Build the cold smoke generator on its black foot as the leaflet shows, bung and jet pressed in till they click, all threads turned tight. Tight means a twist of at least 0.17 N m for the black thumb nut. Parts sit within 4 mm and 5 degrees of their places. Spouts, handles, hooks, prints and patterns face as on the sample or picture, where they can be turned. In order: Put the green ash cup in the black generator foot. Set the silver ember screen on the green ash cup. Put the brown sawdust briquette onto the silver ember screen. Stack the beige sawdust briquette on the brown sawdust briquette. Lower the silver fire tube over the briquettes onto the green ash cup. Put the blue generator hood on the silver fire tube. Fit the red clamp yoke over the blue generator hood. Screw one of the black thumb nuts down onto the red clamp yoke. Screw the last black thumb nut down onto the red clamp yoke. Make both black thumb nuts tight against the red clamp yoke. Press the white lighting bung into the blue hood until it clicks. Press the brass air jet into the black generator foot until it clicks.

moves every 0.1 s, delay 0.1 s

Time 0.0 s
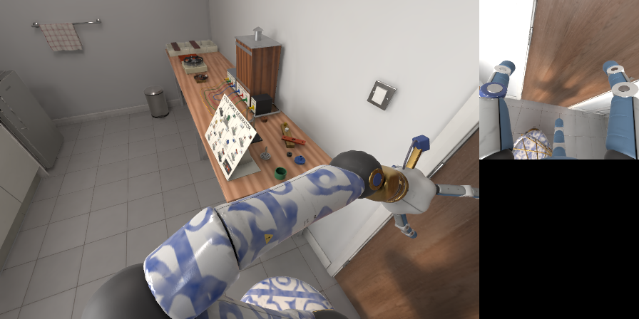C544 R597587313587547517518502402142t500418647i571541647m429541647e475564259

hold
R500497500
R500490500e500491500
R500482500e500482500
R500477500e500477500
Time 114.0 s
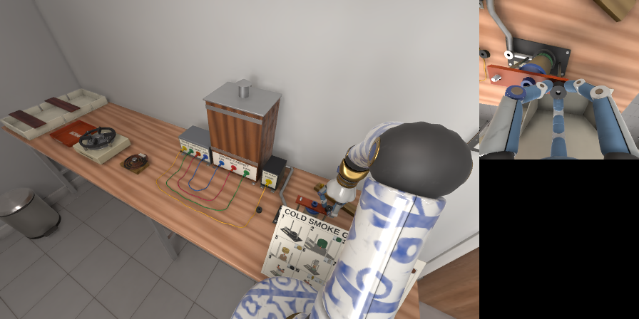C544 R581657353499600501560501420022t500480647i516509645m483509646e554544295

R501499499500555500500
R501499500500555500500t500510496i491495496
R501499500499554500500t500509497i493496497m510495496
R501499500499538499500t500504499i497498499m505497498
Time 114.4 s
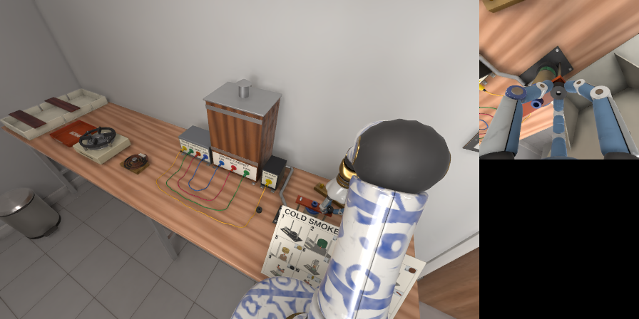C544 R581657353500600502483502402022t500481646i516509645m482509646e549544297

R501499500499517499500t500499500i500499500m500499500
R501500499500504500500t500498500i501500500m499500500
Rt500497499i502500499m499500499e497501501
R500500500t500497500i502501499m499500499
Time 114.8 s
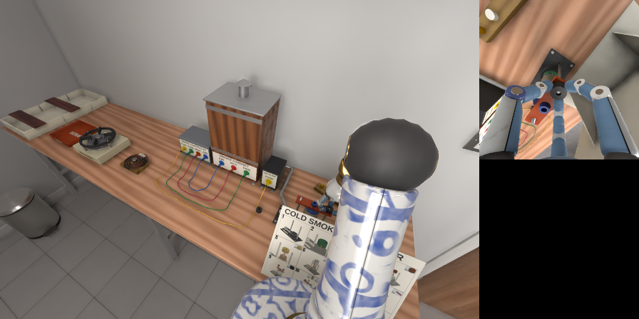C544 R582657353500600502459502409026t500479647i516510646m480510647e547545298

Rt500496500i504502500m498501499
hold
Ri502501500m498501500
R500496500t500499500i502501500m499501500
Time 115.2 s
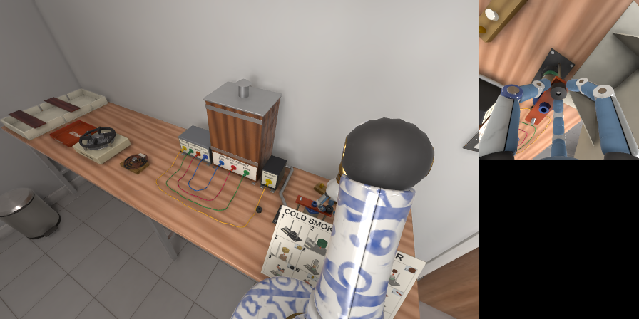C544 R581657353500600502459502409032t500475647i520511646m478511646e546545298

R500491500t500499500i502501501
R498483501501499500500t500495500i505503501m496503500
R495474503502498499500i505503501
R488473508506494498500
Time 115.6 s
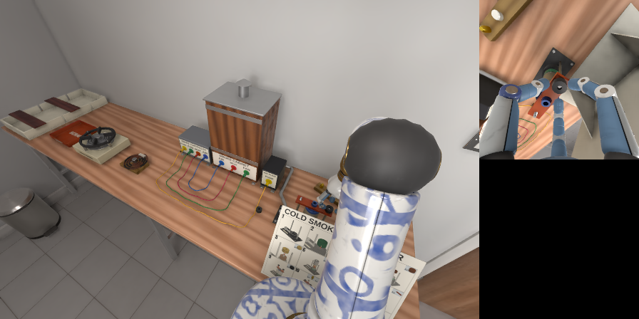C544 R581650354501600503460503408040t500471647i524513646m475513646e544542294

R479478514510489498500
R471485518513485497500m500501500
R467492520514482496500
R465499521514480494500
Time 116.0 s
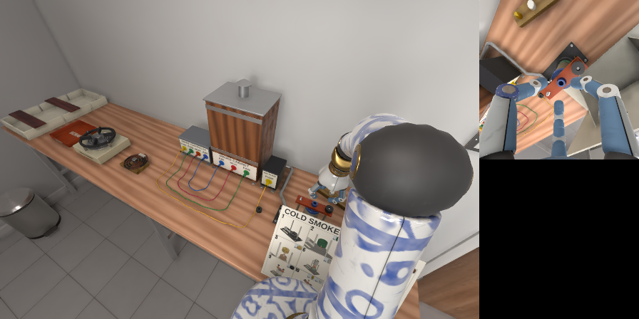C544 R571643360503598519477519405044t500470647i526515647m474515646e542539286

R464505521513479494500
R463510520510477493500
R463515519507476493500
R463520518505476493500
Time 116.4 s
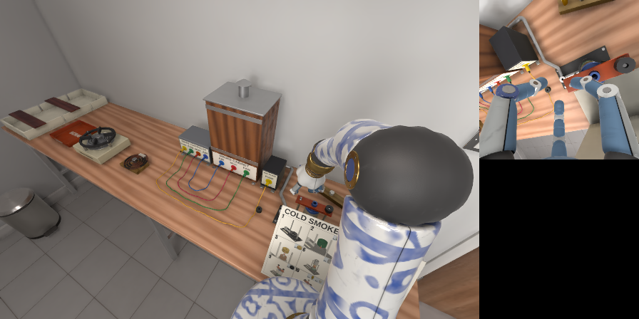C544 R555646370503593535512535407044t500470647i526515647m474515646e539538284

R464524516503476493500
R466527513500475493500
R467530510498475493500
R469533507497475494500
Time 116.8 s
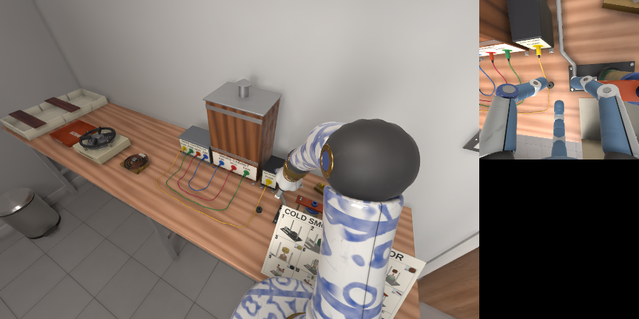C544 R540657376500593538548533419044t500470647i526515647m474515646e536542293

R472536504496475494500
R476538501495476494500
R478540498494477495500
R483537495494479495500
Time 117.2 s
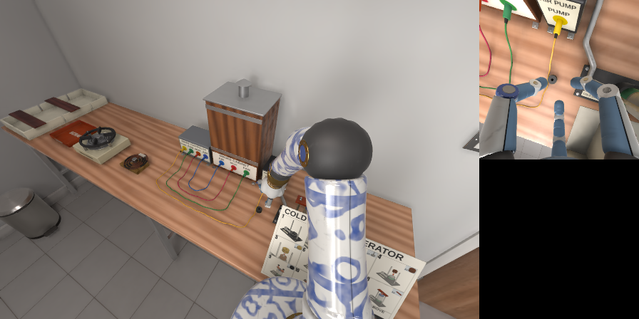C544 R528673377496595530577522440044t500470647i526515647m474515646e534549305

R488532494494483496500
R491523495495488498500
R495515497497492499500
R498507497499496499500
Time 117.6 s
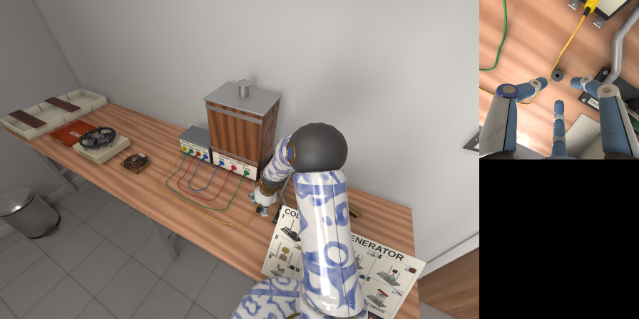C544 R522686375495598521590513459044t500470647i526515647m474515646e532558316

hold
R500500500
hold
hold
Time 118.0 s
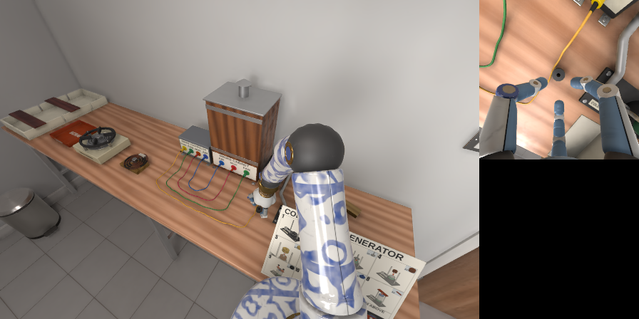C544 R522687375496598521591513460044t500470647i526515647m474515646e532559316

hold
R500500501499500500500e504501502
R499501502497500500500
R499503505495499499500
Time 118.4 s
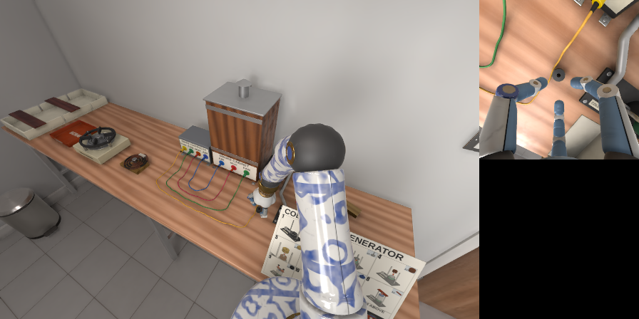C544 R522687375496598520591512460044t500470647i526515647m474515646e532559317

R499506507493499498500
R498510508490500498500
R498513509489500498500
R498517508492499498500
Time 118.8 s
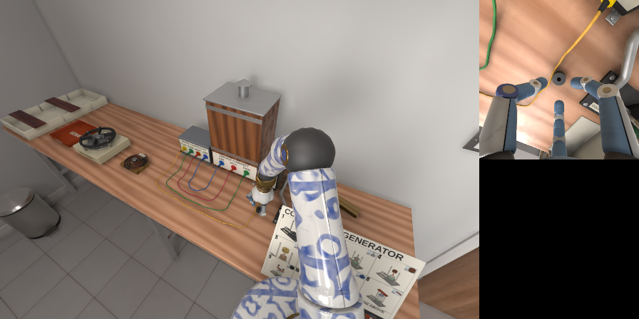C544 R522691378498600508591505459044t500470647i526515647m474515646e531564321

R499519505495499499500
R499516502
R500510501
R500504500
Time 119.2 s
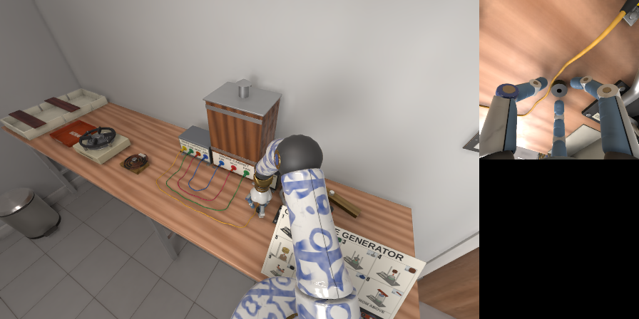C544 R521698379500600501592501460044t500470647i526515647m474515646e530572327

R500501500
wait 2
Rt500503500i497499500m502499500
Rt500505500i496498500m504498500
Rt500505500i496498500
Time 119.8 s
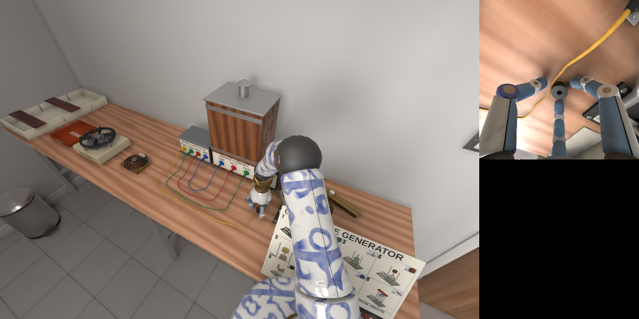C544 R521698379500600501592501460042t500471647i525514647m475515646e530573328

Rt500505500i496497500m504498500
Rt500505500i496497500m504497500
Rt500505500i496497500m504497500
Rt500505500i495498500m504497500
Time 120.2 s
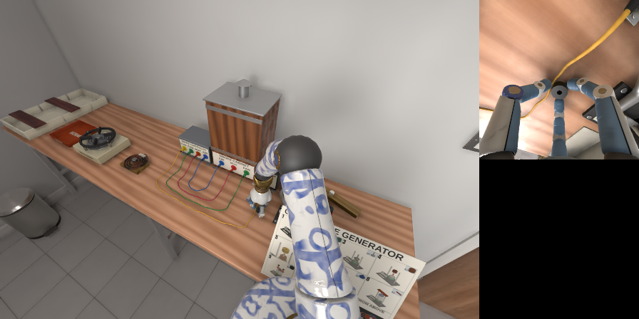C544 R521698379500600501592501460030t500478647i520511647m479512647e530573328

Rt500505500i495498500m504498500
Rt500505500i495498500m504498500
Rt500511495i486492493m514492493
Rt500521487i473484480m528484481
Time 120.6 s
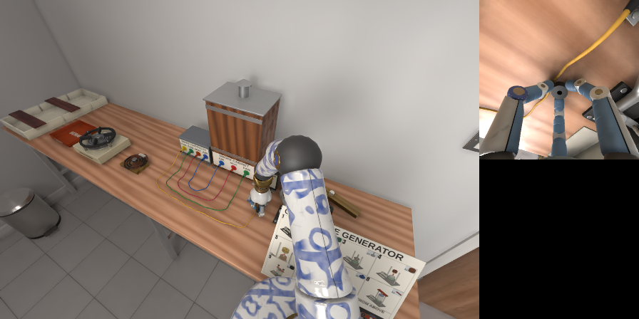C544 R521698379500600501592501460023t500482647i517510648m482510647e530573328

Rt500529480i464478468m537479469
Ri465479470m536479470
Ri466480471m535480471
hold
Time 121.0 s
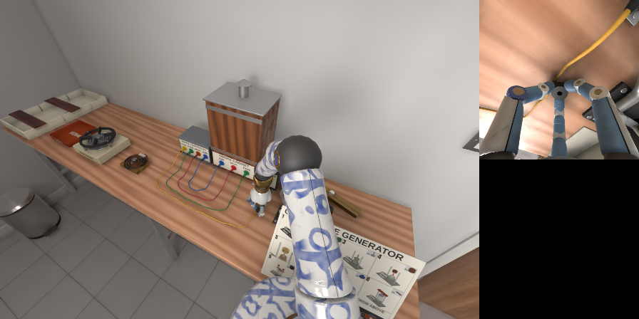C544 R521698379500600501592501460020t500484645i516509646m483510646e530573328

Rt500527483
hold
R500499500
R500494500
R500488500500499500500
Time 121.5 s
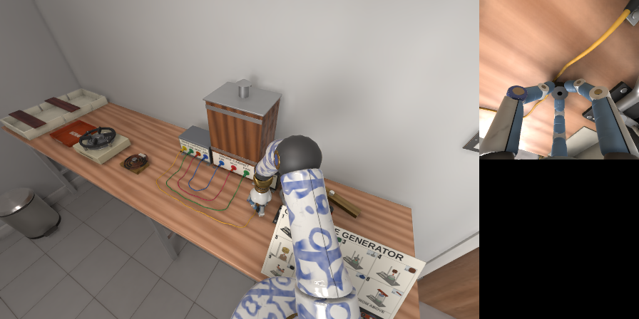C544 R521698379500600501592501460020t500484645i516509646m484510646e530573327

R501478499500492500500
R502470499501483500500
R504467498501474500500
R505469498501468500500
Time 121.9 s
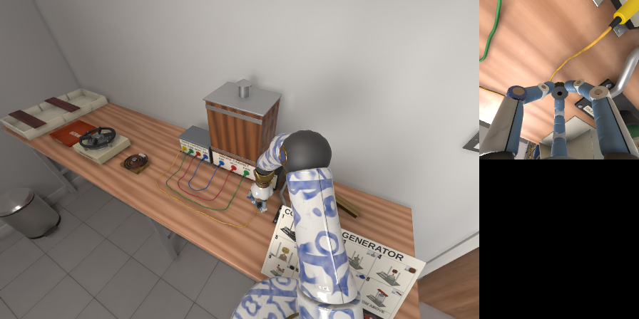C544 R522686379499600502598501482020t500484645i516509646m484510646e533565322

R506472498502465500500
R506474498502464499500
R507476497501464499500e520488488
R508477497501464499500
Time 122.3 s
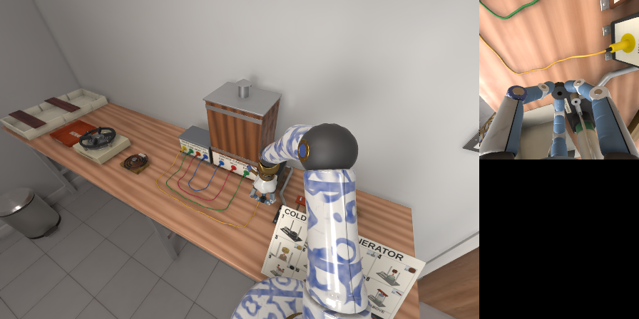C544 R524676378499600505596499529020t500484645i516509646m484510646e538559317

R509477497501464499500
R509477497501464499500i465481470m534478471
R510478496501464498500
R511477496501464498500
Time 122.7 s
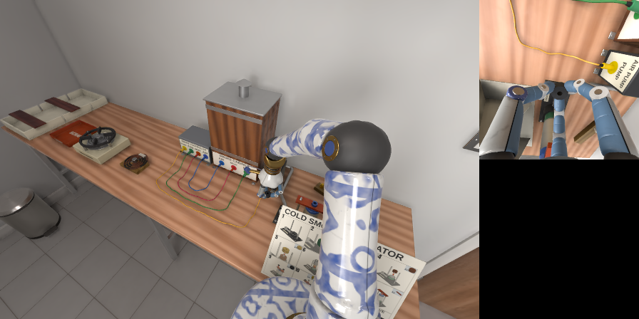C544 R529664377499600506562496578020t500484645i515510646m483509646e547553310

R512477495500464498500
R513478495500464498500
R513478495500464498500i466480472m536480471
R513478495500464498500
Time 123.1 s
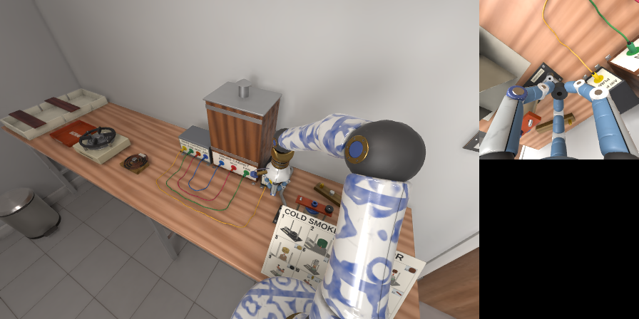C544 R534656375499600506520494598020t500484645i515510646m483509646e552550305

R513478495500463498500
R514480495500463498500e515496488
R514481495500464498500
R514482495500464498500
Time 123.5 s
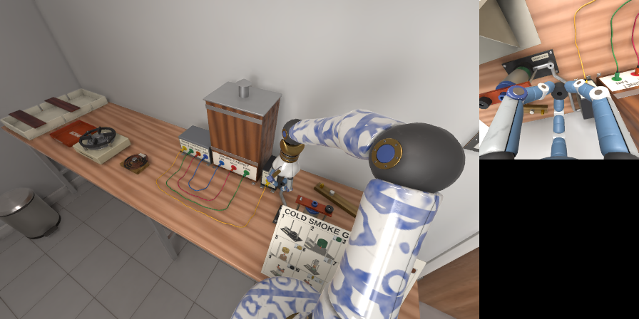C544 R540647372499600506465494594020t500484645i515510646m483509646e557547299

R513484495499464498500
R514485495499464497500
R514487495499463498500i466479471m536480470
R513489495499463498500
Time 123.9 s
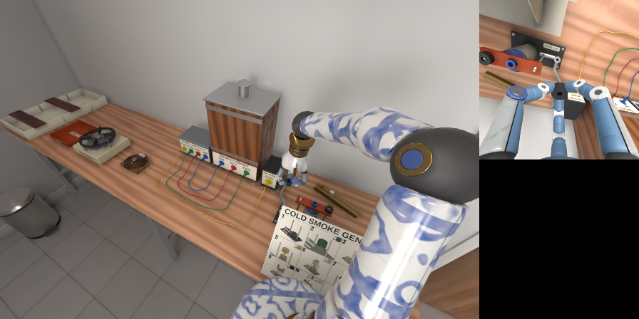C544 R546640370500600505422497562020t500484645i515510646m483510646e562546294

R512493496499464498500
R512495496499464498500
R511498496499463499500e516504496
R510501496499463499500e518506498
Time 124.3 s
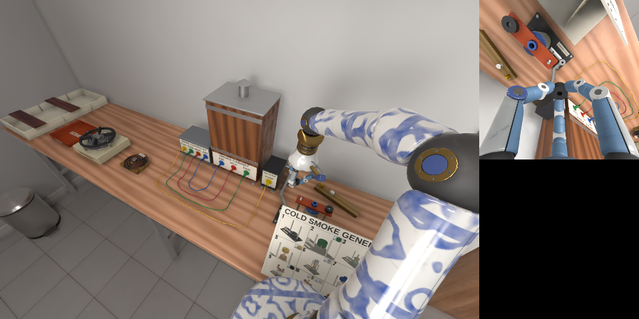C544 R551637368501600504401501512020t500484645i515509646m483510646e566546291

R510504496499463499500
R509507496499464499500
R509512497498464499500
R508518497498464500500
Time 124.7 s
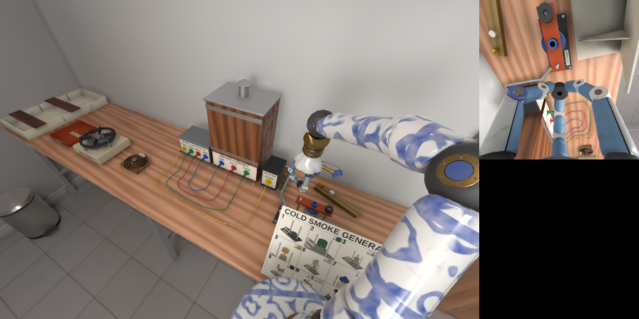C544 R555639367501600502409502459020t500484645i515509646m483510646e573549291

R507523497499469500500
R505525498499475500500
R502521499499485500500
R501515499500494500500
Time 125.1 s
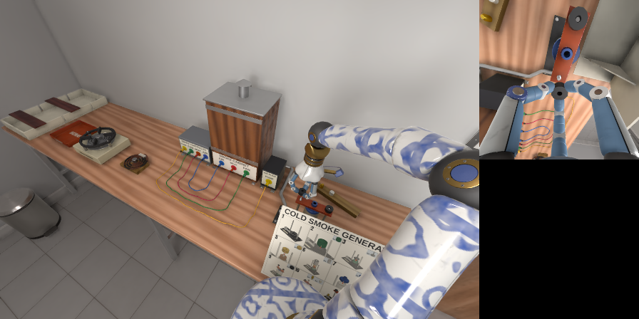C544 R558649366501600500434500425020t500484645i515509646m483510646e581555294

R500507499
hold
R500500500500500500500t500526484
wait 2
R502501500
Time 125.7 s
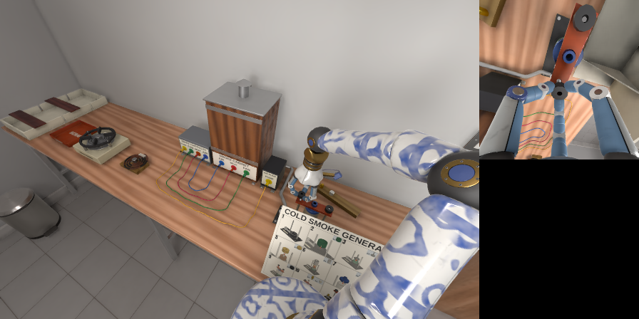C544 R558652365501600500436500423020t500483645i515509646m483510646e582556295

R503503501501500500500
R502507501
R501509500
R500509500
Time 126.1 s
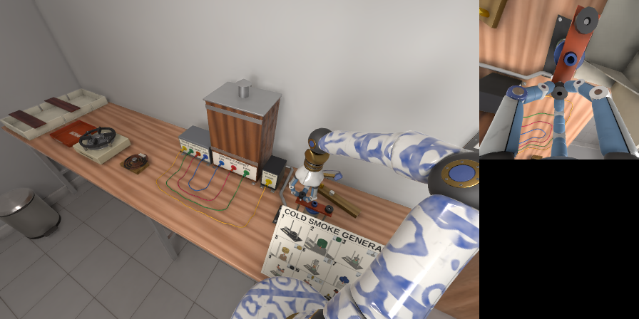C544 R559654366501600501436501423020t500483645i515509646m483510646e582557295

R500507500
hold
hold
R500500500500523499500t499524486i468482475m533481474
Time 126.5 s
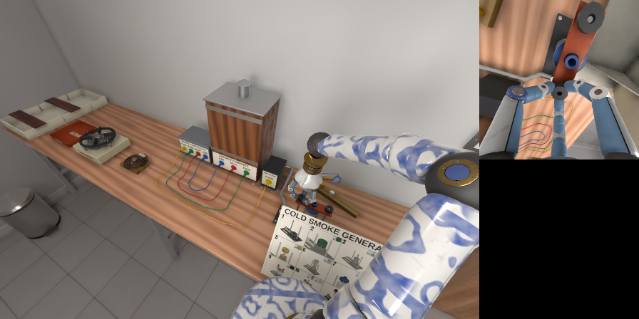C544 R559657366501600501436501423020t500483645i515509646m483510646e583558297

R500500500500545499500t499519490i474485482m527484481e486492502
R500500500500554499500t499515493i478488486m523486485
R501500501500555500500t499512494i481490489m519488488
R501500501499555500500t499510495i483491490m517489490
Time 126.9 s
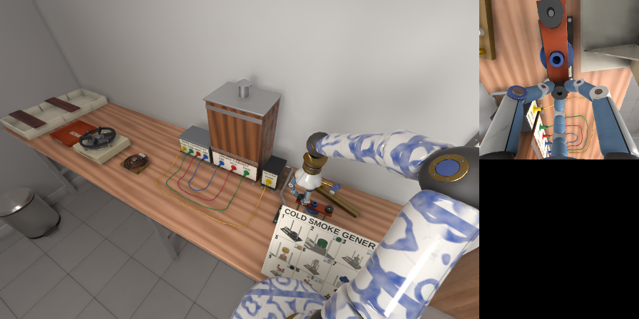C544 R559657366502600500403502476021t500483646i516509646m484510646e576554297

R501501501499555500500t499509496i484492491m515490491
R501501501499555499500t500508497i485494493m513491493
R501500500499555499500m511491493
R501501501500556499500t500507497i485495494m510491494e488496502
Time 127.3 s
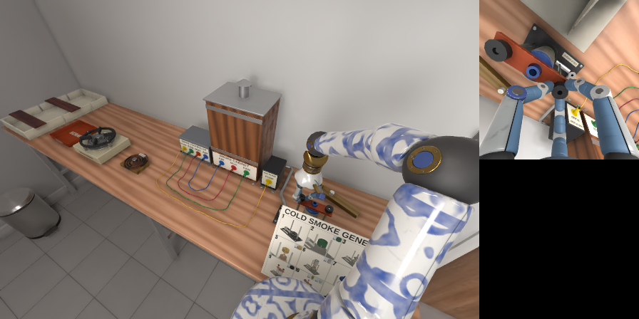C544 R559657366501600499416502554022t500482646i518509646m484510645e569551299

R501501501500556499500i486496494m510492494
R502501501500555500500m509493495
R502501501500555500500
R502501501500555500500i487496494
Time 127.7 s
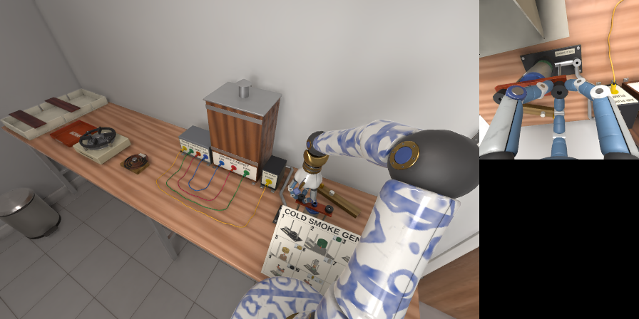C544 R559657366500600498473501596022t500481646i518508646m484510645e565549299

R502501501499555500500m508493495
R502501501499555499500t500508497i487497495
R502501500500555499500m508494496
R502501500500555499500e491498500
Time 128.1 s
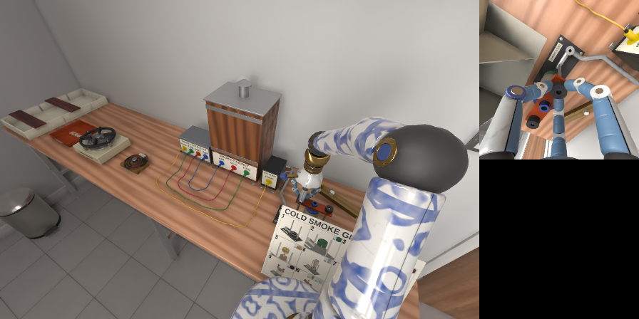C544 R559657366499600499552502585022t500480647i517508646m484508645e559548300

R502501500500555500500
R502501500500555500500
R502501500499555499500i489498496
R502501500499555499500
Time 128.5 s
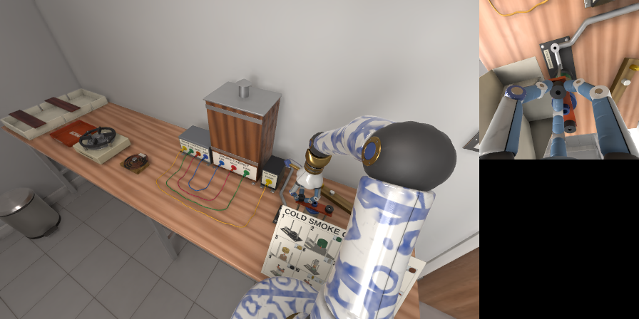C544 R559657366498600501598502520022t500480647i516508646m482508646e554547300

R502501500499555499500
R502501500500555499500i491497496m511496495
R502501500500555499500
R501501500500555499500t500509496i493496496m512496495
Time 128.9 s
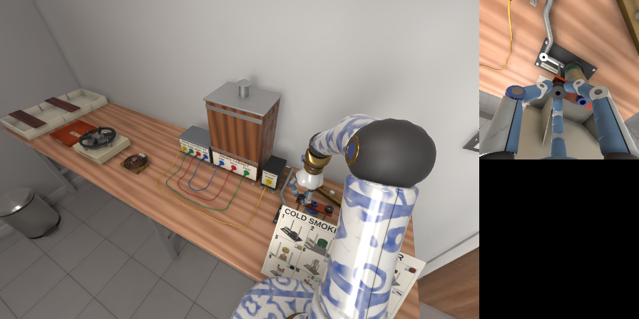C544 R559657366499600502575502434022t500481647i515509646m481508646e547546300

R501501500499555500500e491500502
R501501500499555500500
R502501500499552499500t500506498i494496497m509496496e484502504
R502501500500533499500t500502500i498498500m503498499
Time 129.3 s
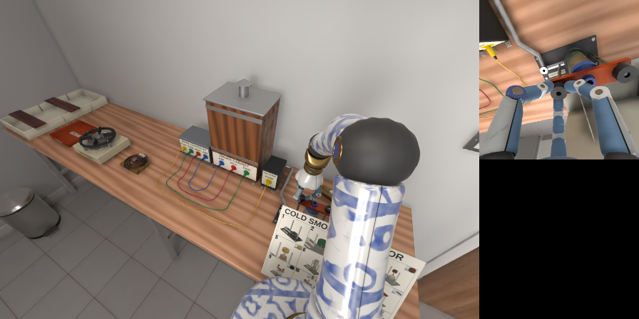C544 R559657366500600502503502400022t500482646i515510646m481509646e542546301

R502501500500512499500t500499500i501500500m500499500e490501503
R502501500t500498500i501500500m499500500
Rt500497500i502501500m499500500
Rt500497500i502501500m499500499
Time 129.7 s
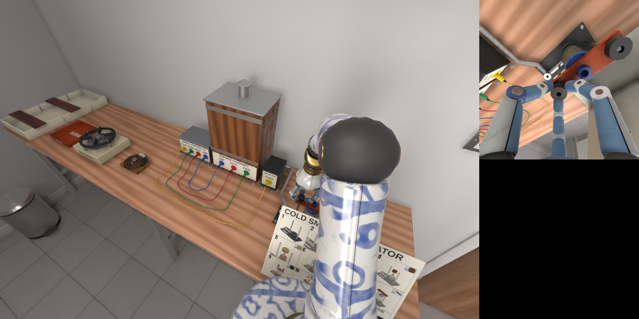C544 R559657366501600502483502402025t500481646i516510646m479511647e539547302

R500500500t500496500i503502500m498501499
Ri503502500m498501499
R500500500500499500500t500498500
R500500500500482501500t500498500i502501500
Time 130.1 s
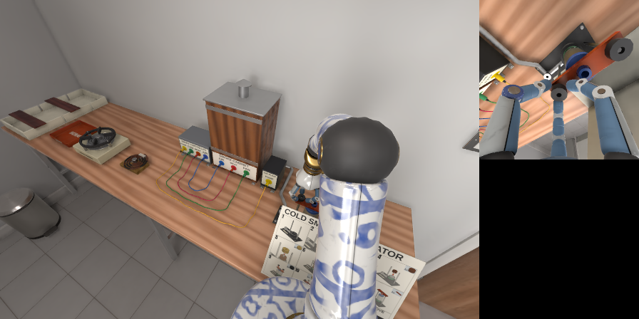C544 R559657366501600502483502401032t500477646i519512646m477512646e539547302

R500500500500460501500i502501500m501500500
R500500500500448500500
R500500499501445500500t500499500m501501500
R500500499501445501500i501500500
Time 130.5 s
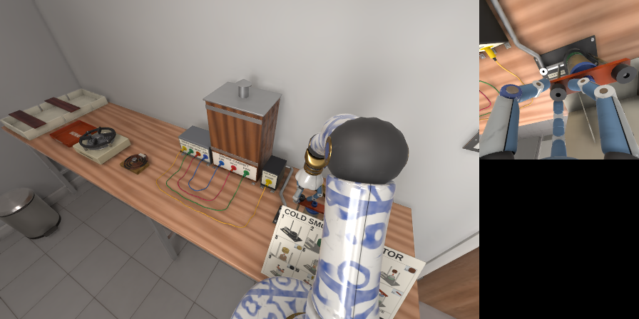C544 R559657366500600501532501405035t500475646i521513646m477512646e542547302

R500499500500445501500
R500500500500445500500
R500500500500445500500m500500501
R500500500500445501500
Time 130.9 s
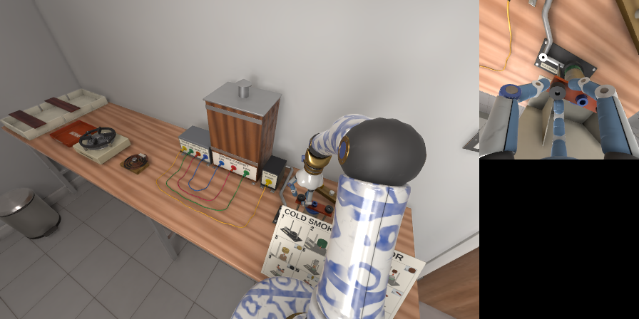C544 R559657366499600501595501468036t500474646i522513646m477513646e548547301

R500500500500445501500
R500500500501445501500
R500499500501445501500e514502498
R500500499500445500500
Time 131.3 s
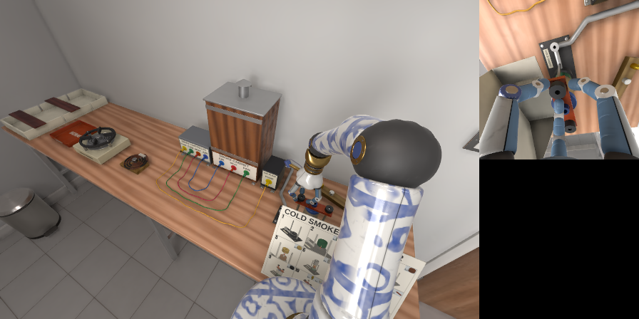C544 R559657366498600500592502539036t500474646i522513646m477513647e552547300

R500500500500445500500
R499500500500445501500
R499500500500445501500
R500500500501445501500
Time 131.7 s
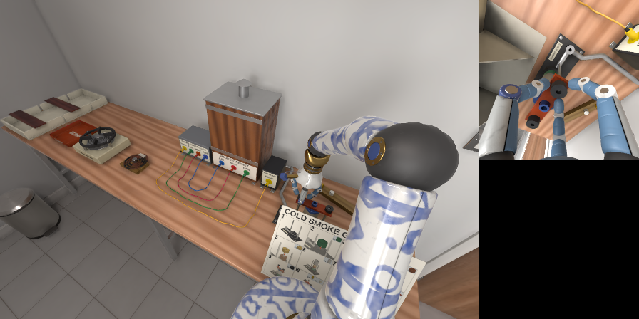C544 R559657366499600498534502594036t500474646i522513646m477513647e557548300

R500499500501445501500
R500499499500445500500e515503498
R499500500500445500500
R499500500500445501500
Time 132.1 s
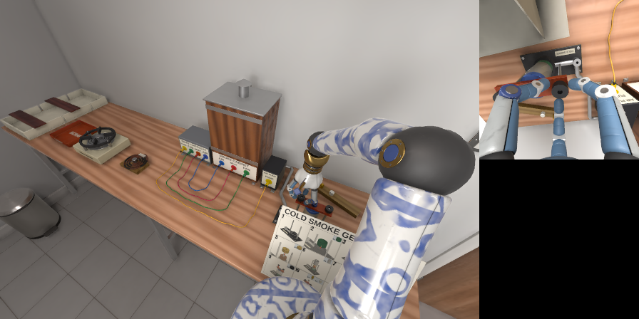C544 R559657366501600498454502589036t500474646i522513646m477513647e562549299

R500500500501445501500
R500500499501445500500
R500500499500445500500
R499500500500445500500
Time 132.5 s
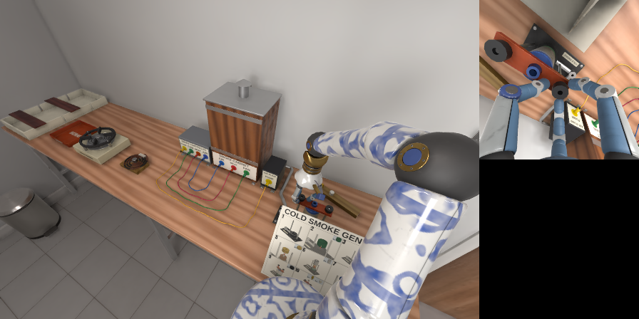C544 R559657366501600500404501526036t500474646i522513646m477513647e568550298

R500500500501446501500t500501500m502499500
R500500499501446501500t500504500i497498500m505497500e520509497
R500499500500447500500
R500500500500463500500t500504500i497498500m505497499
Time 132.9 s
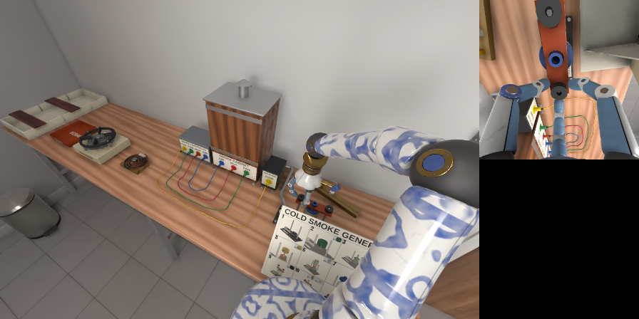C544 R559657365501600501420502440032t500476646i521512646m480511647e577554297

R500500500500487500500t500504500i497498500m505497499
R500500500500516500500t500504500i497498500m501500499
R500500500500541500500t500504500i497498500m501500500
R500500500500553500500t500499500i496498500
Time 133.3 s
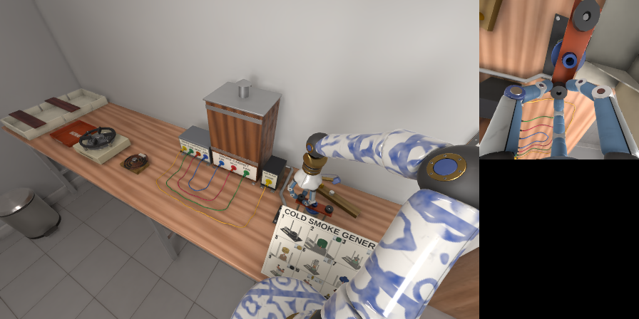C544 R559657366501600501428502430025t500480647i518510646m482510647e577554297

R500500500500555499500t500502499i498499499m504497499
R500500500499555499500t500506497i494497497m508495496
R501500501499555500500t500510496i491495495m512492494
R501500500500555500500i490495495e488497502
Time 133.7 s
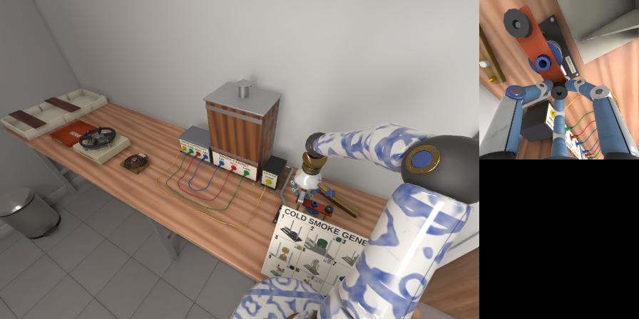C544 R559657366502600500400502503024t500480646i517510646m483511647e570551298

R500499500500555499500
R500499500499555499500i489495495
R501499500499555500500
R501499500500555500500
